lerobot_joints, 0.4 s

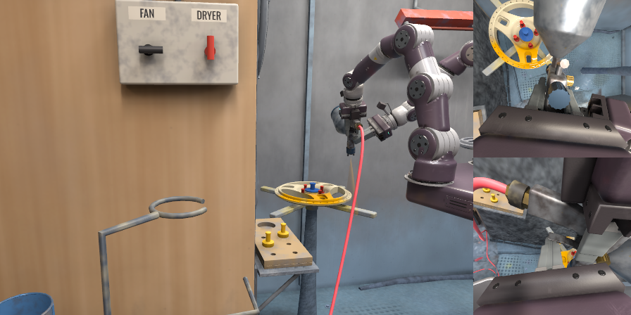R joints -25 -8 41 113 129 32 -4, 394 82 276, 52 69 -50, 82 -26 50, 0. L joints -9 13 3 106 24 43 138, 437 59 302, 25 -32 -91, -60 -79 11, 27. Torso joints 707. Base. Camera -544 1225 473, 83 -52 -19, -53 -85 0
{"right_j1.pos": -25.1, "right_j2.pos": -8.4, "right_j3.pos": 41.3, "right_j4.pos": 112.9, "right_j5.pos": 129.4, "right_j6.pos": 31.9, "right_j7.pos": -4.0, "right_grip.pos": 0, "left_j1.pos": -9.4, "left_j2.pos": 12.6, "left_j3.pos": 3.5, "left_j4.pos": 106.3, "left_j5.pos": 24.0, "left_j6.pos": 43.3, "left_j7.pos": 138.2, "left_grip.pos": 29, "t1.pos": 706.7, "forward.pos": 0.0, "left.pos": 0.0, "turn_left.pos": 0.0}

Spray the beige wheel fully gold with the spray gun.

{"right_j1.pos": -20.2, "right_j2.pos": -3.1, "right_j3.pos": 35.3, "right_j4.pos": 115.2, "right_j5.pos": 126.2, "right_j6.pos": 33.9, "right_j7.pos": -7.0, "right_grip.pos": 0, "left_j1.pos": -11.7, "left_j2.pos": 13.9, "left_j3.pos": 6.5, "left_j4.pos": 103.7, "left_j5.pos": 29.9, "left_j6.pos": 38.2, "left_j7.pos": 135.7, "left_grip.pos": 0, "t1.pos": 707.2, "forward.pos": 0.0, "left.pos": -0.2, "turn_left.pos": 0.0}
